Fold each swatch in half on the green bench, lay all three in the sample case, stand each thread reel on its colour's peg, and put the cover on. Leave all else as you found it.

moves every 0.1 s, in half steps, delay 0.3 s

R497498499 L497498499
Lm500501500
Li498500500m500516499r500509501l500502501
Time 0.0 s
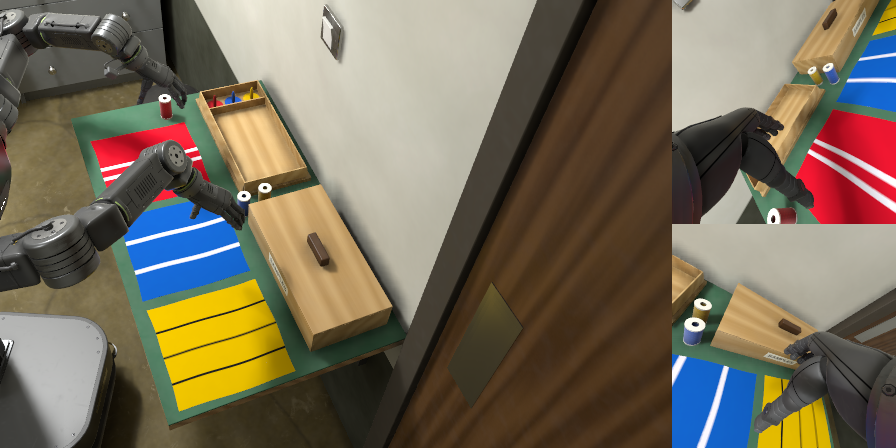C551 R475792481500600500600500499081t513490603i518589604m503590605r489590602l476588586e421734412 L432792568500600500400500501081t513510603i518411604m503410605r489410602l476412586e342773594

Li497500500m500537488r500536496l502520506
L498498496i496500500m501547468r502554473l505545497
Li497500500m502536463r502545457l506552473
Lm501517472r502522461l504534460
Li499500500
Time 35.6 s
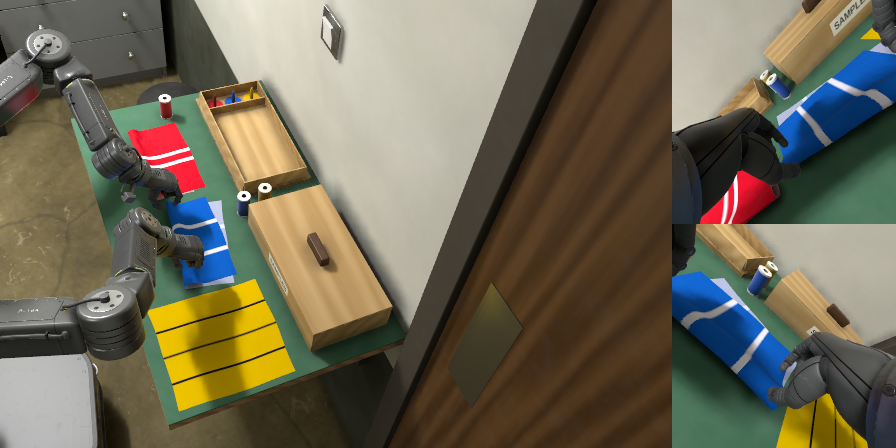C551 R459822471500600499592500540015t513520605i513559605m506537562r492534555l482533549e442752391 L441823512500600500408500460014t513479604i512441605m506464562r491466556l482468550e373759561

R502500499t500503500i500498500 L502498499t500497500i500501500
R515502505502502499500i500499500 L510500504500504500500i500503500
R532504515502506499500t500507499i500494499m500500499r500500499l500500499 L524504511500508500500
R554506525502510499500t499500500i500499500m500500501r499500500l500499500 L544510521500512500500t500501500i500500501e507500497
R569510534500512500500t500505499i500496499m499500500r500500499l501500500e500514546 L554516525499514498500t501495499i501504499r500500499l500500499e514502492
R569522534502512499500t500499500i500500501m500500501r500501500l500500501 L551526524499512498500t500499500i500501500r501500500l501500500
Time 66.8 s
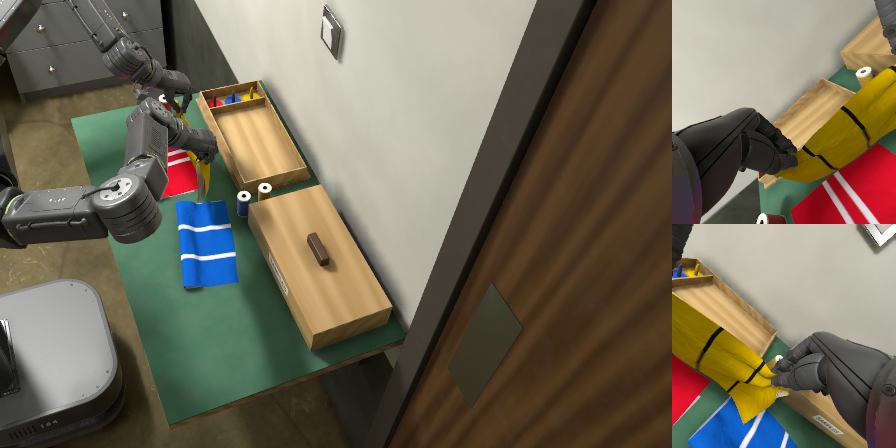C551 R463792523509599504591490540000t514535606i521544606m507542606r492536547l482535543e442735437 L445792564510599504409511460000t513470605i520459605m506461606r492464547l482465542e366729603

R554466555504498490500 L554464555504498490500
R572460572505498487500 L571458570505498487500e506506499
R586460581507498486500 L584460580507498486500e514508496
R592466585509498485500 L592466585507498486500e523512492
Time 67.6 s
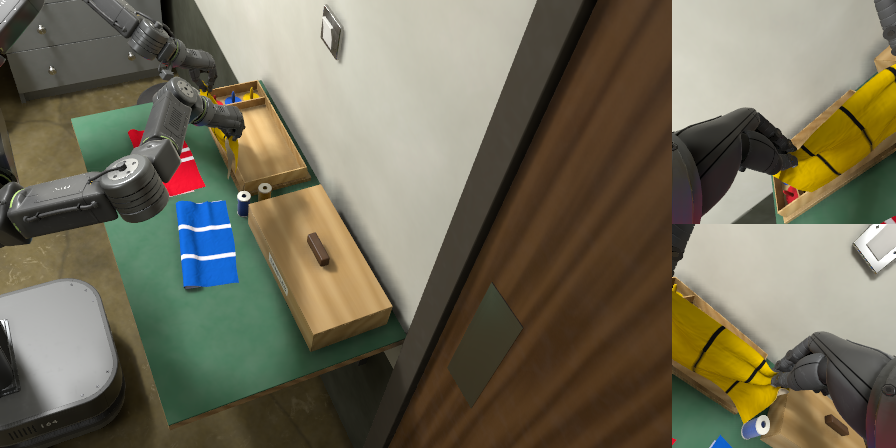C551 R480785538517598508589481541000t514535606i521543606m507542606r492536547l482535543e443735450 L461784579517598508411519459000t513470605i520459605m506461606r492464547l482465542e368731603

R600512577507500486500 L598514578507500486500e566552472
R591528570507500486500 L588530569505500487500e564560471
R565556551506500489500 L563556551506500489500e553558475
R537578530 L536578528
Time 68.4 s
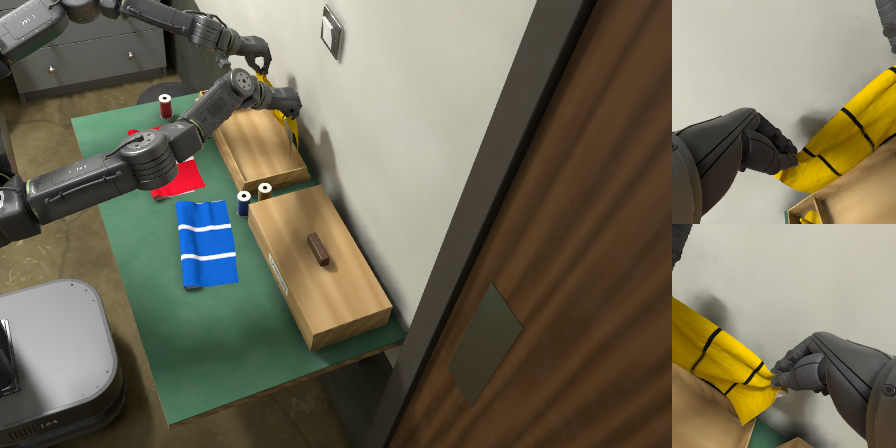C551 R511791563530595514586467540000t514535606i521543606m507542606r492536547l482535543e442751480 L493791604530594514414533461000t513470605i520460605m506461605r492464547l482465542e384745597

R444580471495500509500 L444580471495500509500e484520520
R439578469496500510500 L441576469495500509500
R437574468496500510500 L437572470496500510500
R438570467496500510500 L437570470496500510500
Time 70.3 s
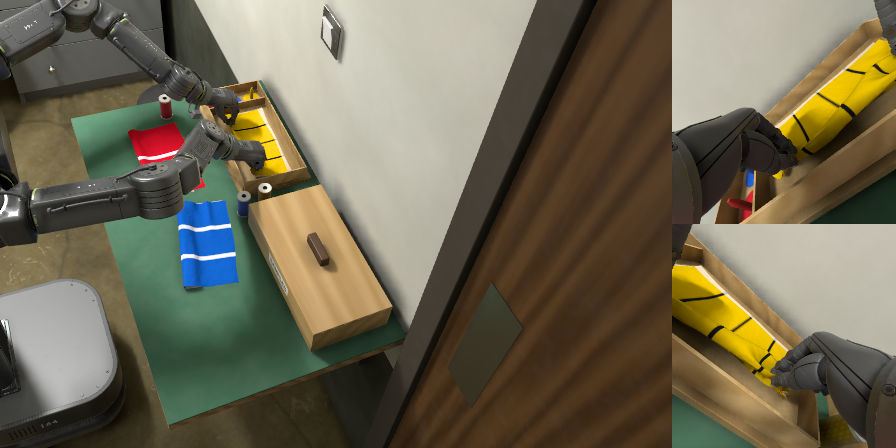C551 R490827553519598509589479541000t515535606i523543606m507542606r492536547l482535543e447761470 L471827594519598509411521459000t513470605i520459605m505461605r492464547l482465542e378757606

R480426454497502508500m499514500l500499504 L487440460497504508500t499514500i499485499m500485499
R471434421497506508500t500493499i499507499 L480454428497506508500i499494500m500493499r500500502l500500501
R463450396497508508500t500498500m500502500l500500501e505448404 L473474401497508508500l500500501e516472480
R457470379497508508500r500500501 L470492383499508507500r500500502e524478475
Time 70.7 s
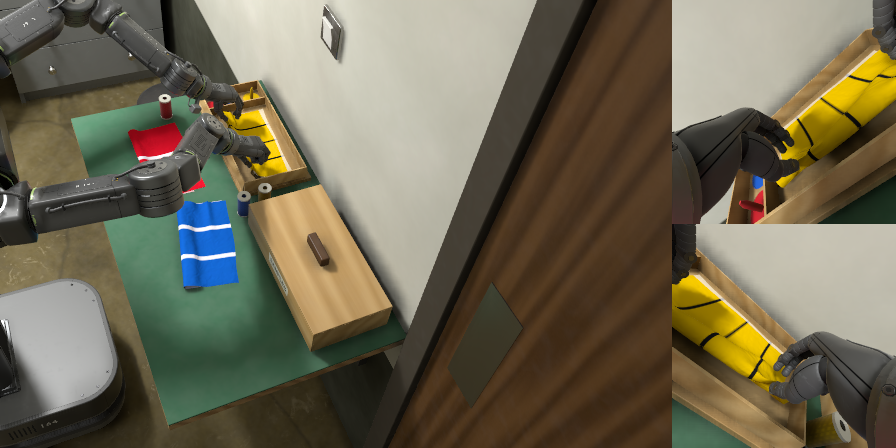C551 R489820552516598508590482540029t513519605i521560605m505560605r492533553l482533548e447755466 L471821593517598508410518459029t513482604i521439606m506441606r492466553l482466547e377751605

R454484372498510510500 L469498376499510507500l500500501e529484470
R452494371498510510500 L467502375497510508500r500500501e533490466
R452500371497510508500 L465504378497510508500e536494463
R452508371495510509500 L465506378497510508500e540494457
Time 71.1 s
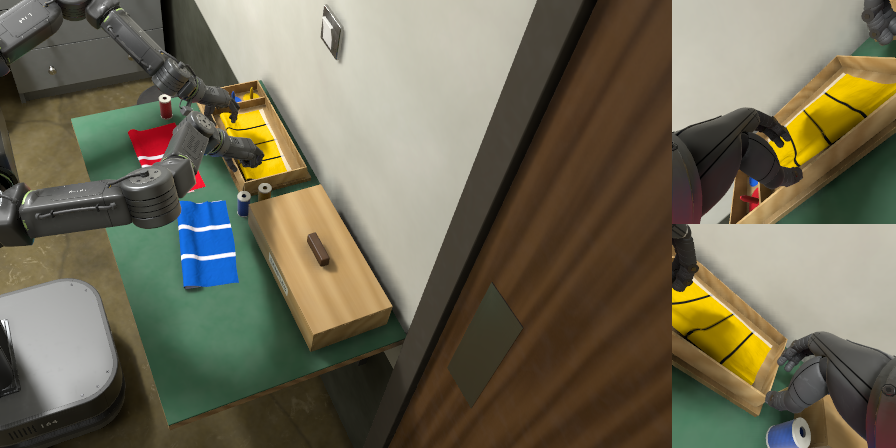C551 R483812534513599506592486537037t512515604i520564605m505564605r492533555l482533550e447747448 L466817577513599506408514463037t512485604i520436606m506436605r492466554l482466548e380746602

R452514371495510509500 L467510377497510508500e543500453
R452522372495510509500 L467514377497510508500l501500501e545502448
R453530374497510508500 L467516377497510508500e546504444
R454536376497510508500 L466518380497510508500e546508439
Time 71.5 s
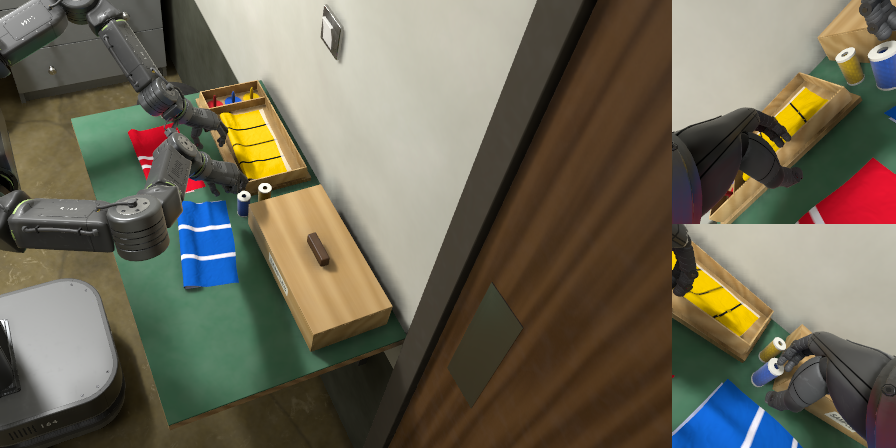C551 R474812512509600504594491532036t512515605i520564605m505564605r492533555l482533550e444747428 L460817555508600504406509468037t512485604i520436606m506436605r492466555l482466549e386745595

R454538376495510509500 L467518381497510508500l500501500e546512435
R454538382495508509500 L468518388497508508500e542512436
R456536392497508508500e431556399 L470518398496508506500e537514439
R466534415498506505500e439554424 L476518419498506505500
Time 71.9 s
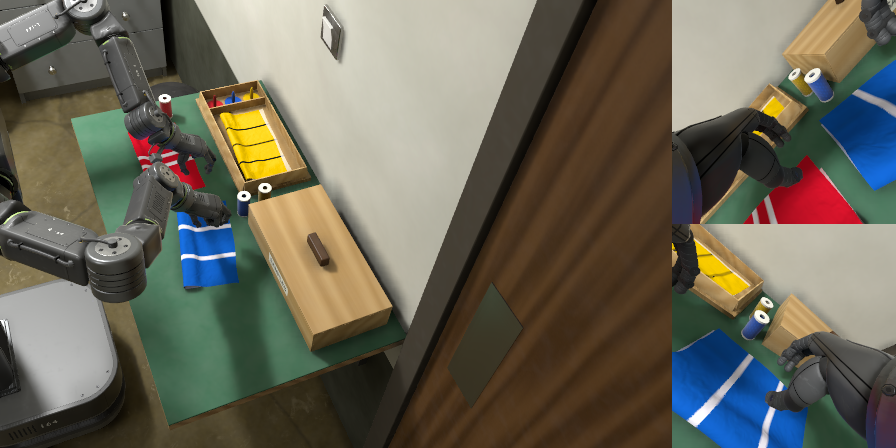C551 R467816493505600503596494527036t512515605i520564605m505564605r492533555l482533550e438750413 L455820537505600502404505473037t512485604i520436606m506436605r492466555l482466550e392745587

R474530439498506505500e455544450 L483520444497506503500
R487520469e476522475 L490514472
R493510488e491506489
Re498502501 L497502497500500500500
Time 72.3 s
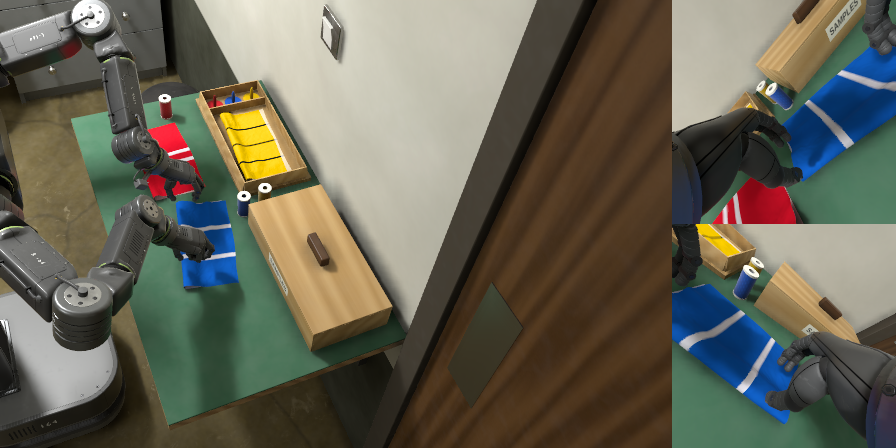C551 R459823473501600501598499522036t512515605i520564605m505564605r492533555l482533550e425761394 L449824517500600501402500478037t512485604i520436606m506436605r492466555l482467550e399748575

hold
hold
L498496501
hold
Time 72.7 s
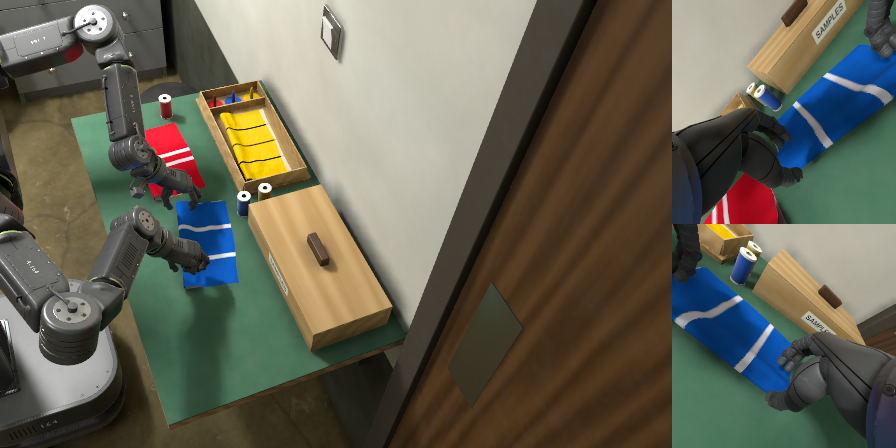C551 R458826471499600500598501521036t512515605i520564605m505564605r492533555l482533550e424762393 L449826515500600500402500479037t512485604i520436606m506436605r492466555l482467550e400749574

hold
hold
L497498503
R499498503
hold
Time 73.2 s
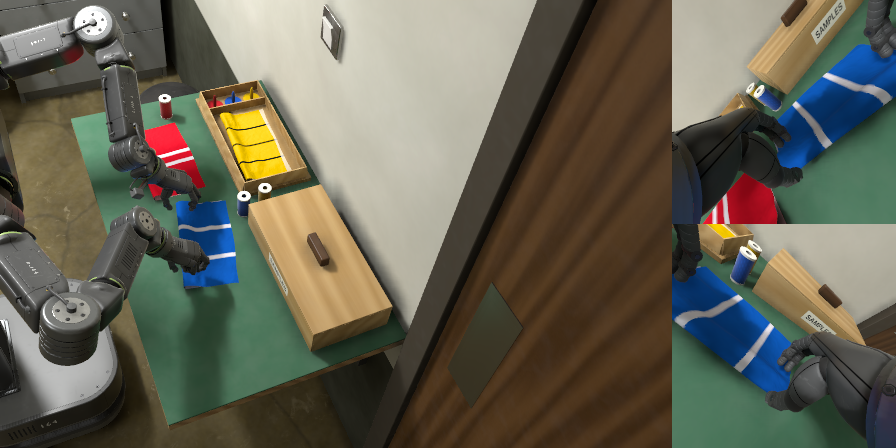C551 R458826471499600500598501521036t512515605i520564605m505564605r492533555l482533550e423762393 L449825515500600500402500479037t512485604i520436606m506436605r492466555l482467550e400749574

hold
hold
R494514502499500498500 L497516503
R493528503 L497530503499500498500e506514499
R493536505499500498500e515506511 L497538503
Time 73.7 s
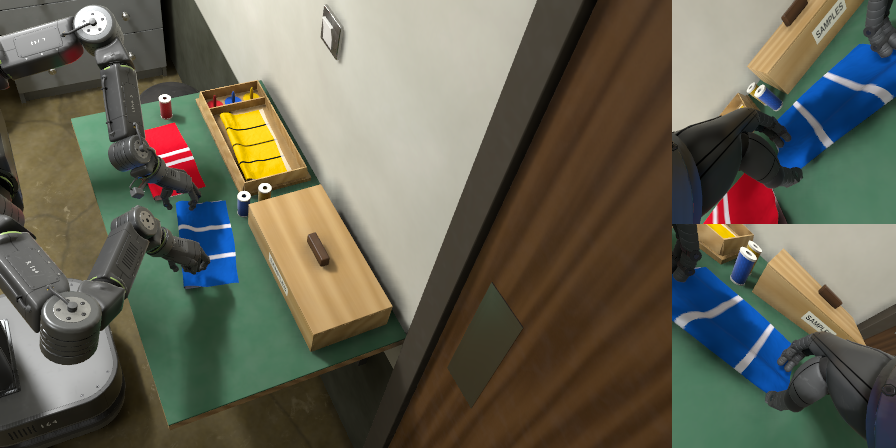C551 R458826471499600500598501521036t512515605i520564605m505564605r492533555l482533550e424762393 L449825515500600500402500479037t512485604i520436606m506436605r492466555l482467550e399749574

R495532504 L497534503
R494522502 L496522502
R496508500
hold
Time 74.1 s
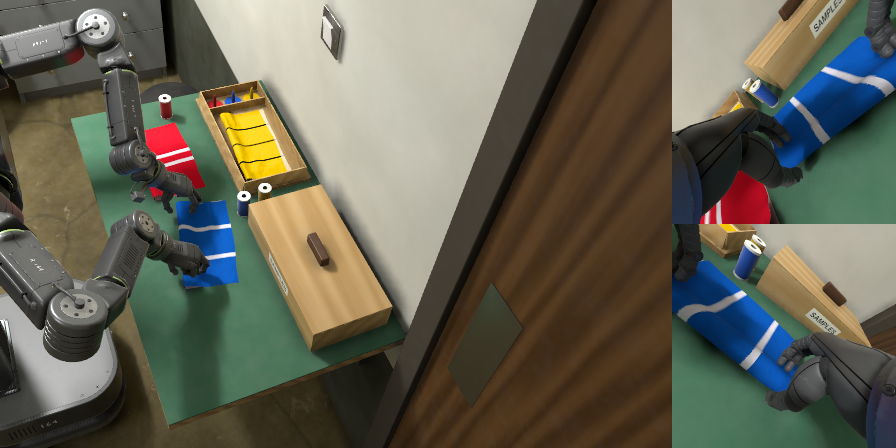C551 R458831471500600500598500521036t512515605i520564605m505564605r492533555l482533550e426762395 L449831515500600500402500479037t512485604i520436606m506436605r492466555l482467550e401752573

hold
R498498501
hold
Rt500505500i500496501m500496501 Lt500495500i500506500m500505500
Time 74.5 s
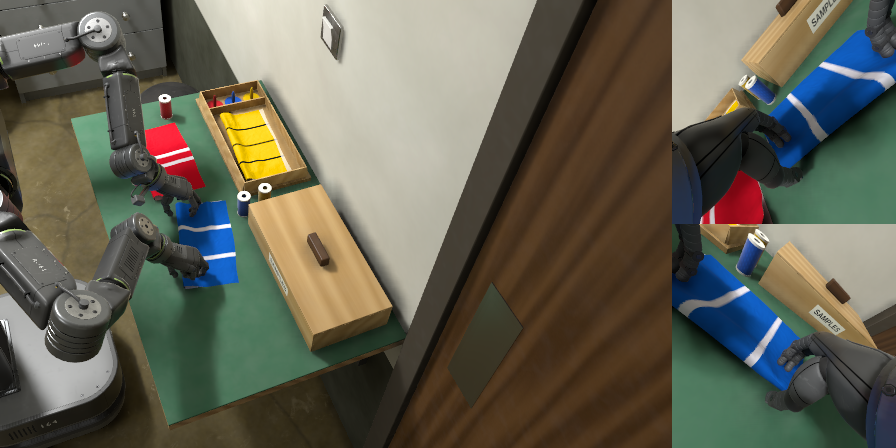C551 R458832471500600500598500521036t512515605i520564605m505564605r492533555l482533550e426763395 L448832515500600500402500479037t512485604i520436606m506436605r492466555l482467550e401753573

R501498502 L501498502
Rt500505500i500496500m500495500 Lt500495500i500506500
R501498502t500505500i500494500m500494500 L501500502t500496500i500506500m500505500
R501498502t500504500i500494500m500494500 L501500502t500496500i500506500m500505500
R503498501t500504500i500495500m500495500 L501498502t500496500i500506500m500505500
Rt500504500i500494500m500494500 L501498502t500496500i499507500m500505500
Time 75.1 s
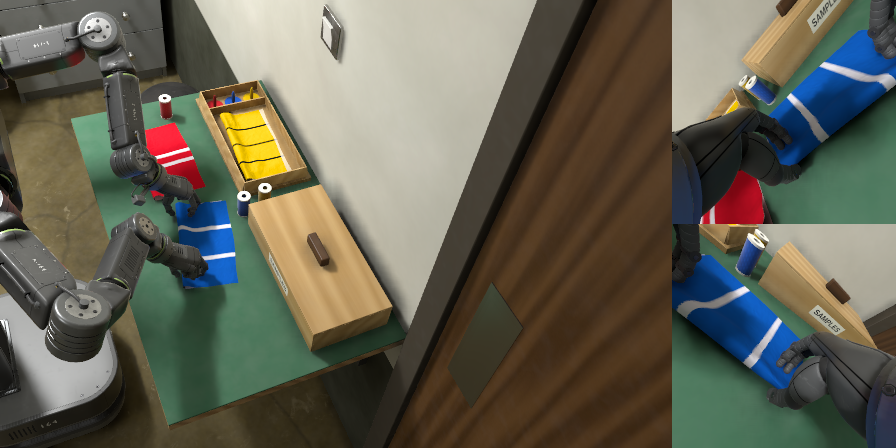C551 R458832471500600500598500521027t513520605i520560605m505559605r492533555l482533550e426763395 L449832515500600500402500479026t513481604i520442606m506441605r492466555l482467550e401753573

R501498502t500504500i500494500m500494500 L501498502t500496500i499507499m500505500
R501498502t500505500i500494500m500494500 L503500501t500496500i500507499m500505500
R501498502t500505500i500494500m500494500 Lt500495500i500506500m500505500
R501498502t500505500i500494500m500494500 Lt500495500m500505500
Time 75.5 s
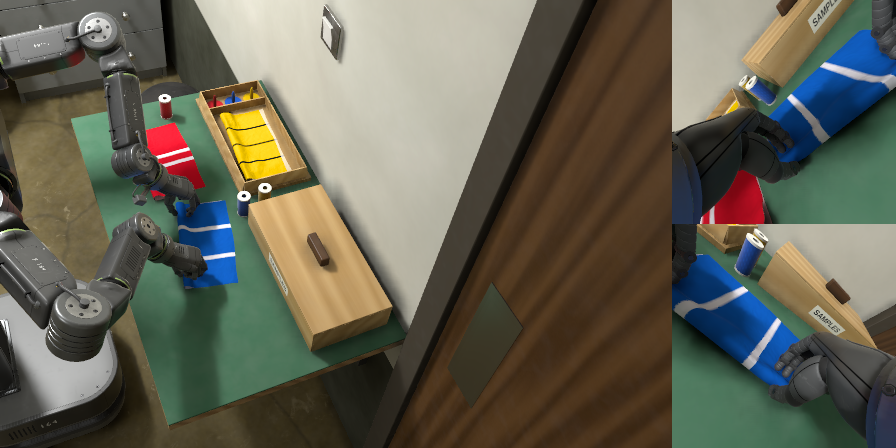C551 R459832471500600500598500521016t513524605i520553606m505552606r492533555l482533550e426763395 L450832516500600500402500479015t513476605i520450606m506447605r492466555l482467550e401753573

R501498502t500506500i500494500m500494500 L501498502t500495500i500505500m500505500
R503500501t500507499i500493499m500493499 L503498501t500494500i500506498m500505500
R503500501t500508499i499493498m500493499 Lt500494500m500505500
R501500502t500508498i499496499m500496498 L501500502t500493500m500505500
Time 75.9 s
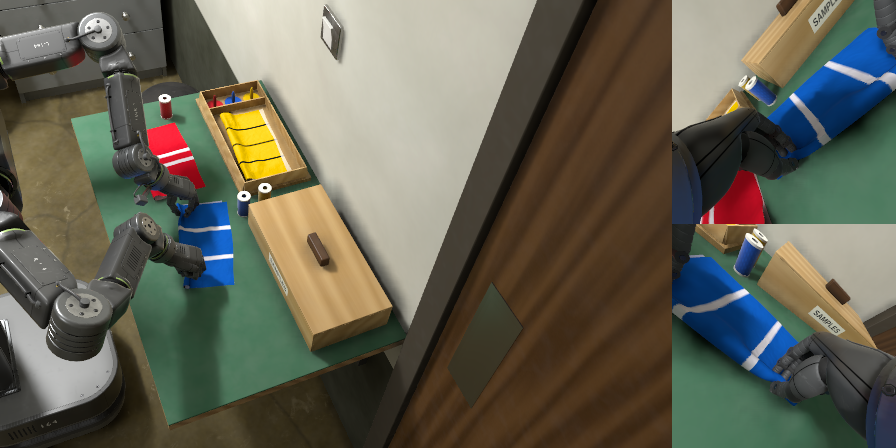C551 R459832472500600500598500521006t513528605i520547606m505547606r492533555l482533550e427763395 L450832516500600500402500479006t513472605i520456606m506453605r492466555l482467550e401753573

Rt501514496i498494498m499494497r500501499l500500499 Lt500495499
R499498503t502521492i497491496m499491495r500500497l501500498 L501498502t501487496i498504499m499505498
R501494502t502522491i496489495m499490494e499508498 L501494502t502479492i497507497m498509495r500500497l500500498
R503486501t502522491i496490496r500500498l501500498 L503486501t503474490i496509496m498511494l501500498
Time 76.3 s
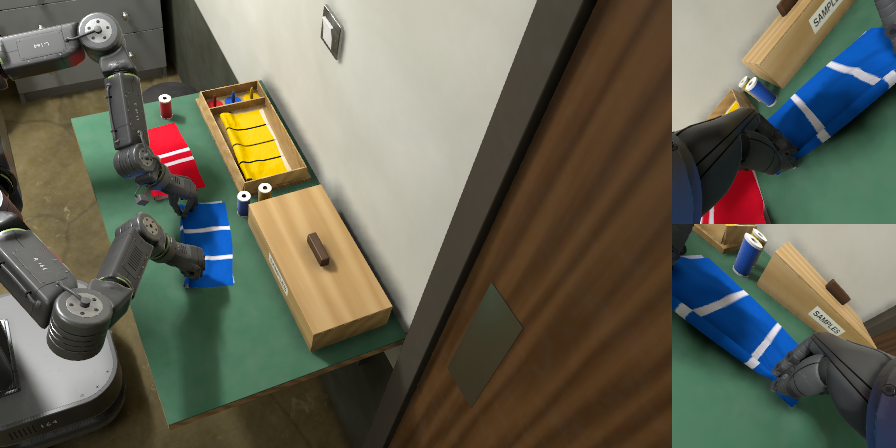C551 R460832472500600500598500521000t513530606i521542605m506542606r492533555l482533550e427763396 L451832516500600500402500479000t512471606i520461604m506457606r492466555l482467550e401753573

R505478502r500500498l500500498 L505476502
R510468502r500500498 L508468503i496509496m500509495r500500498l501499498
R512460503r500500498l500500498 L511462506r500500498
R512460503r500500498 L513462505r500500498l500500498
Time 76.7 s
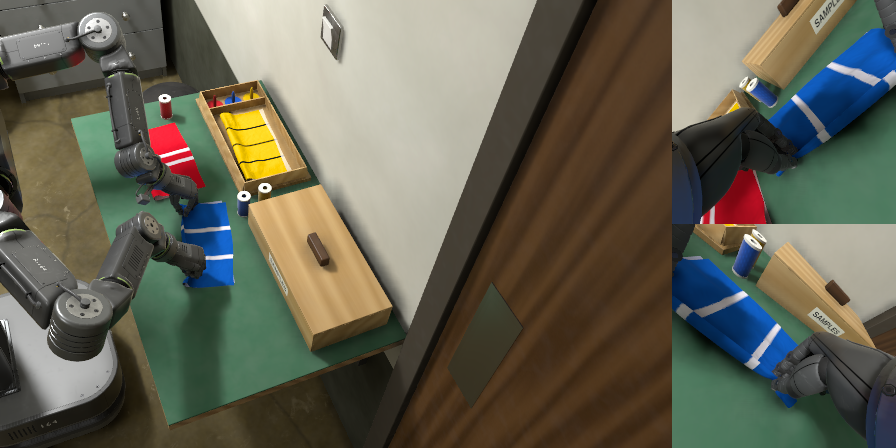C551 R460831472500600500598500521000t512531605i519541605m505542606r492533553l483533548e426763395 L451831516500600500402500479000t513469606i521461605m505460605r492466553l482467548e401752573

R510464504r500500498l501501498 L510464504r500500498l500500498
R508474503r500501498 L508474503r500500498
Rl500501498 Lr500500498l500500498
Lr500499498l500499498
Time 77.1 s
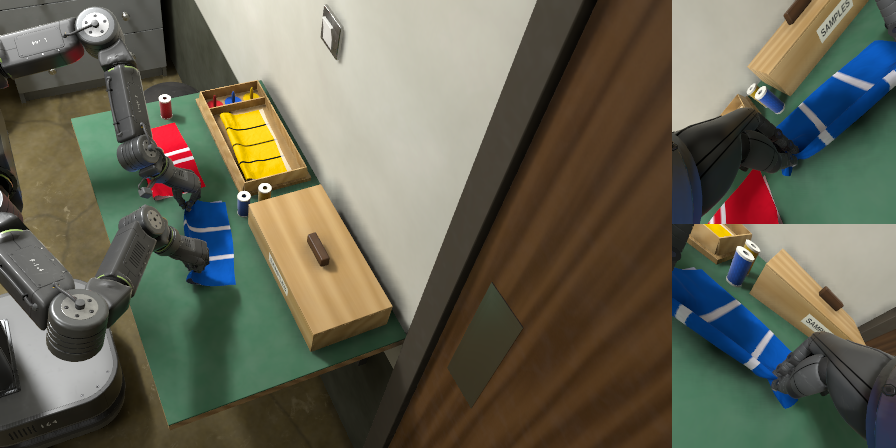C551 R463825472500600500598500521000t512531605i519541605m505542606r492533550l482533546e426762395 L454825516500600500402500479000t513469606i522461605m504461605r492466551l483467546e400749574

Rr500501499
Rl500501499
Lr499499499l500499499
R498494501r499501499 L498494501
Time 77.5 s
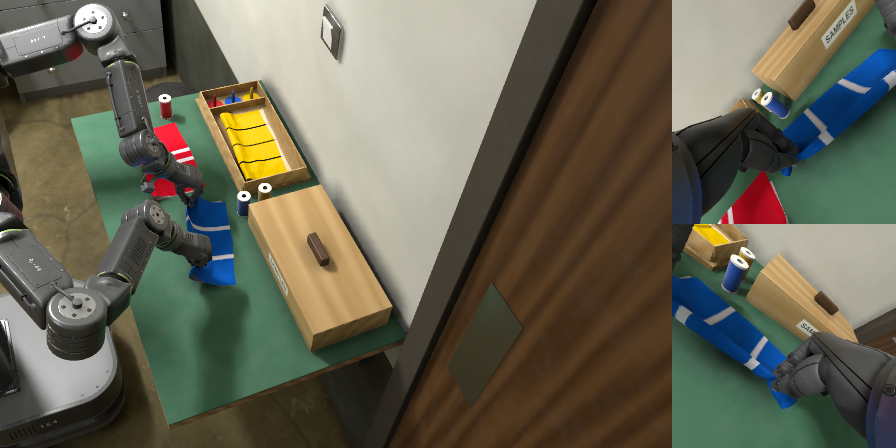C551 R464822473500600500598500521000t512531605i519541605m505542606r492534548l482534544e426761395 L455822517500600500402500479000t513469606i522461605m504461605r492466548l482466544e399748574

R501474502501500497500 L501474502499500498500e496482500
R506448504502500495500 L506450504500500496500r500499499e490466502
R513416505501500491500 L511418506501500493500e484454504
R518392512502500488500 L515396511502500490500e479446507
R526384530503496488500 L521386528503498488500e472444516
R533388553503492488500 L521388550503494486500e465446526
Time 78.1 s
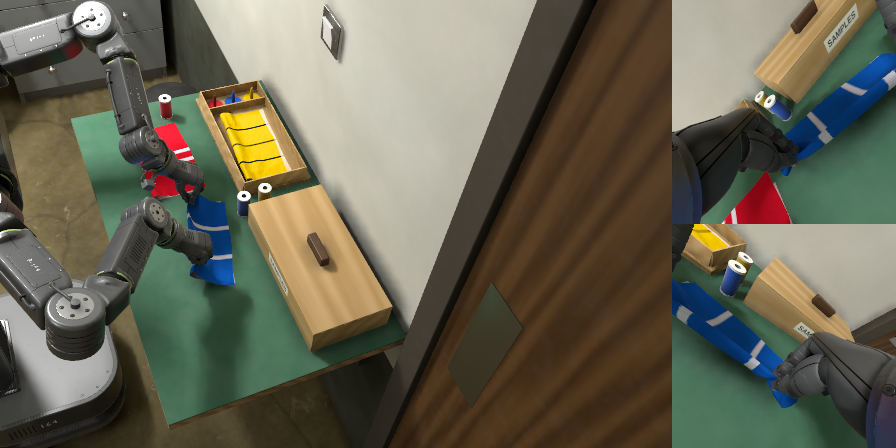C551 R464819473501600500598499521000t512531605i519541605m505542606r491536547l482535543e425760394 L455819517501600500402501479000t513469606i522461605m504461605r491464547l482465542e399746574

R538408579503488488500 L522404578503488486500
R540428600503484488500 L520422598503482488500
R541442613503482488500 L519438611503480488500
R543450616503482488500 L518446618506480489500
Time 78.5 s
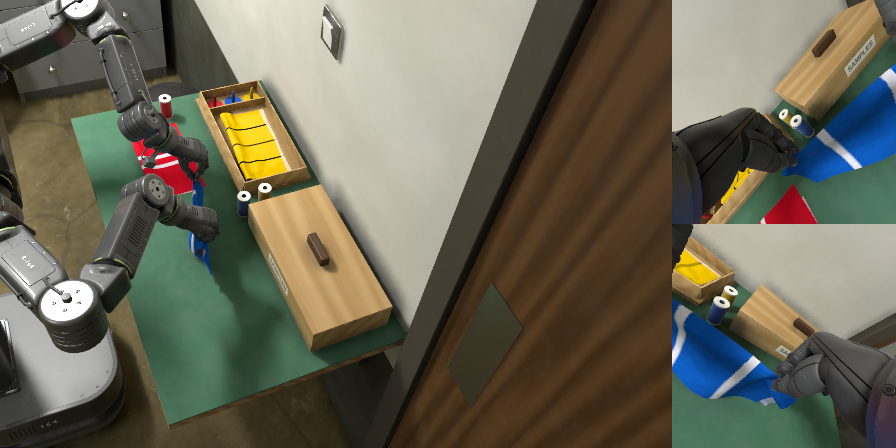C551 R469800477508600502597492523000t512531605i519541605m505542606r491536547l482535543e427755396 L459801521508600502403508478000t513469606i522461605m504461605r491464547l482465542e394736577

R545456620506482489500 L521454621506480489500e459490546
R545462620506484489500 L526462622506482489500e463496542
R549470620506486489500 L535472622504486490500e469504539
R552478621504490490500 L543480621504492490500e476514536
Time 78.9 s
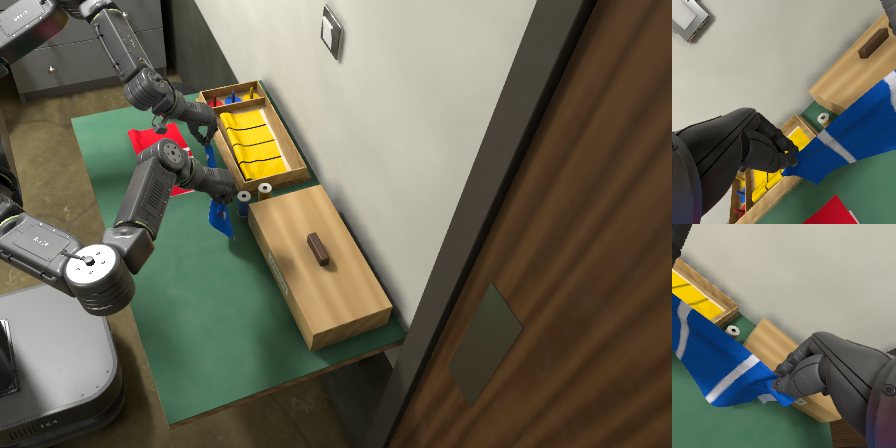C551 R478789495514599504594485532000t512531605i519541605m505542606r491536547l482535543e436747410 L464789539515599504406515468000t513469606i522461605m504461605r491464547l482465542e387732586

R556486622504494490500 L549490620505496491500e487522530
R558494621504496490500 L553496619505498491500e493528525
R560500620506498489500 L555500618505498491500e498532520
R559502618506500489500 L556502617504500490500e504536516
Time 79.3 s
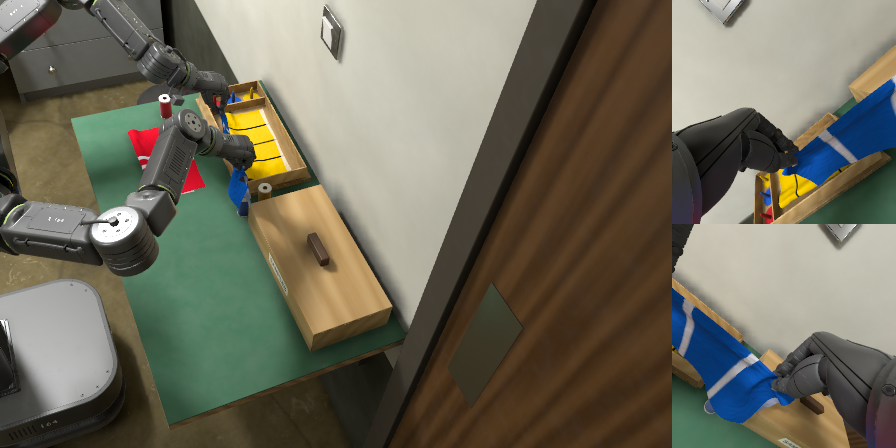C551 R488783518519598508589479540000t512532605i519541605m505542605r491536547l482535543e444742433 L471783562520597509411522460000t513469606i522461605m504461605r491464547l482465542e380733595

R559502618506500489500 L556502617504500490500e509538511
R559506618506500489500 L556504615504500490500e517538504
R557514615504500490500 L553516610505500491500
R553526605504500490500 L549530599505500491500
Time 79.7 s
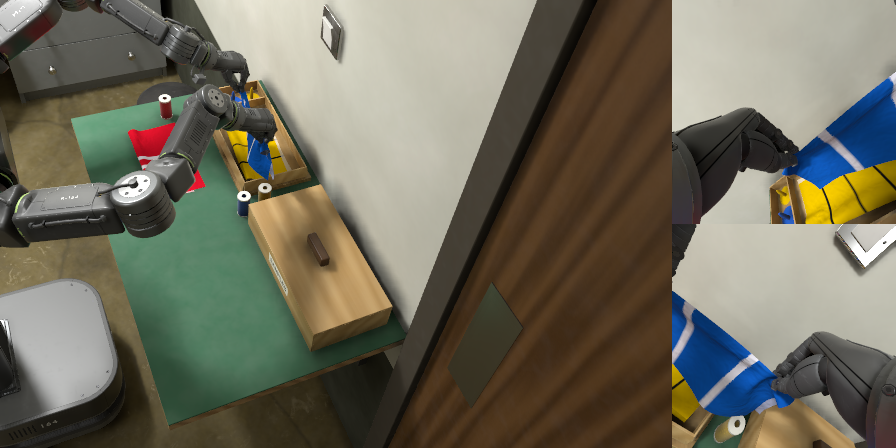C551 R498782537524597511588474540000t512532605i519541605m505541605r491536547l482535543e446743449 L481783580524596511412527460000t513469606i522461605m504461605r491464547l482465542e380737597

R541550580 L533556573
R525574553503500492500 L515576541502500495500
R502590521502500495500 L496590510501500497500
R483596496500500500500 L479590492501500502500e500540511
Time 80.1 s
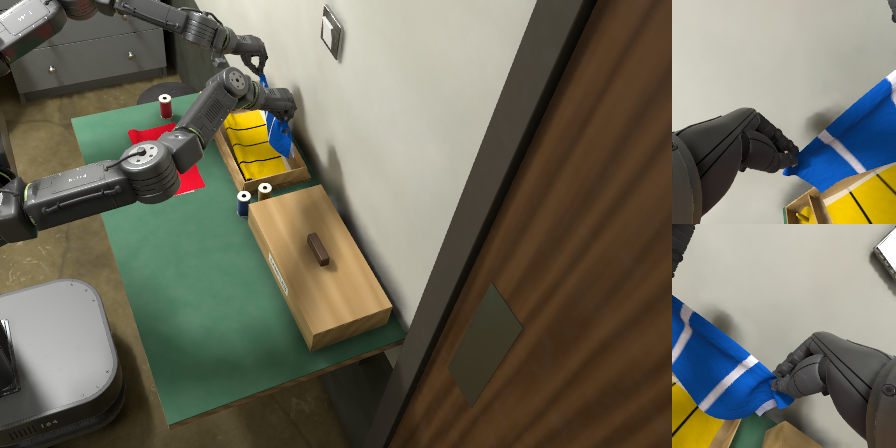C551 R508784557528595513586469540000t512532605i519541605m505541605r491536547l482535543e444748472 L491785599529595513414531461000t513469606i522461605m504461605r491464547l482465542e383743598

R465592480499500503500 L463586479498500505500e491526515
R454586474498500505500 L452582475497500508500
R444580471497500508500 L444576470495500509500
R439576469496500510500 L439572469495500509500
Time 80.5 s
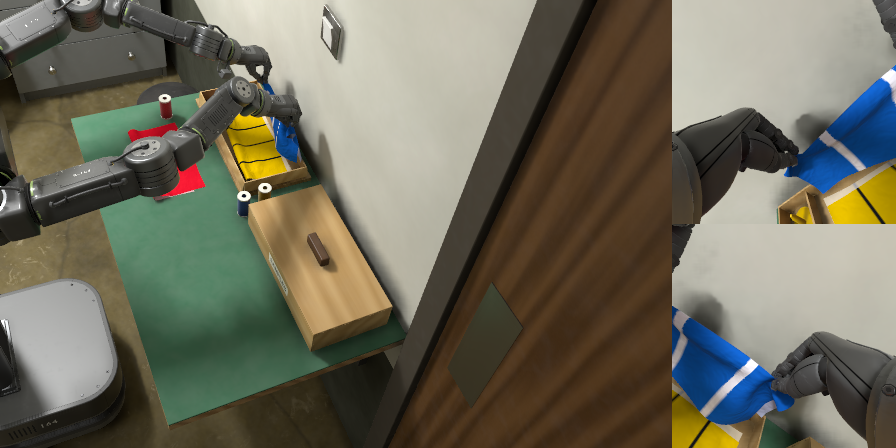C551 R510800564530594513586467540000t512532605i519541605m505541605r491536547l482535543e444758479 L491801604530595513414532461000t513469606i522461605m504461605r491464547l482465542e383752600

R436574466495500513500 L437568468496500510500
R436568466494500511500 L437566468496500510500
R444560470494500511500 L445558473496500510500e484512513
R453550476495500509500 L455548476495500509500
